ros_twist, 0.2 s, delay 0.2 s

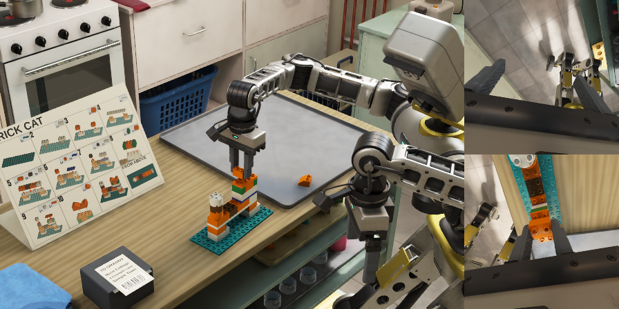R 483 -113 155, 0 -1 -100, 71 -70 1, 30. L 319 377 283, 0 0 -100, 0 -100 0, 110. Base. Camera 631 1316 1081, -7 -85 -52, -100 9 0

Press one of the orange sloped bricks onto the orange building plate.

right_twist: {linear: {x: 0.001, y: 0.003, z: -0.006}, angular: {x: 0.00, y: 0.00, z: 0.00}}
right_gripper: {position: 0.000}
left_twist: {linear: {x: 0.000, y: 0.000, z: 0.000}, angular: {x: 0.00, y: 0.00, z: 0.00}}
left_gripper: {position: 0.110}
cmd_vel: {linear: {x: 0.000, y: 0.000}, angular: {z: 0.00}}
